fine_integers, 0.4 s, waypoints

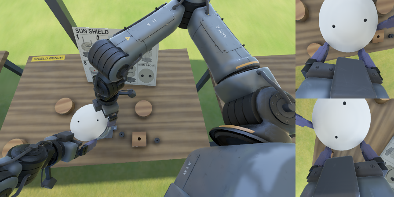R 420 -65 173, 15 32 -93, 91 -42 0, 94. L 428 65 173, 11 -33 -94, -95 -32 0, 94. Camera 193 -47 682, 22 -32 -92, -82 -58 0
42014,-6539,17336,-24508,-15681,-4485,9400,42787,6495,17279,23565,-16968,4241,9400

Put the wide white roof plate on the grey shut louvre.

41982,-6329,16311,-24515,-15737,-4753,9400,42765,6229,16343,23364,-17178,4493,9400
